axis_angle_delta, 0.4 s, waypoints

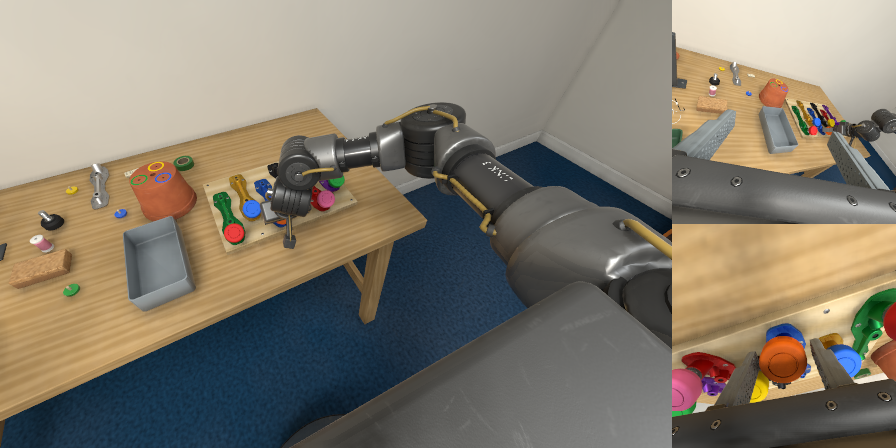R 653 -132 46, 57 2 -82, 5 100 5, 61. L 414 412 350, 84 -44 -31, -37 -89 25, 110. Base. Camera 120 -34 619, 59 -29 -76, -44 -90 0

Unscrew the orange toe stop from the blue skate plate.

right position: 0.0 0.0 0.0; rotation: 0.35 -0.53 0.77 0.1; gripper: 3.6
left position: 0.0 0.0 0.0
base: 0.0 0.0 0.0
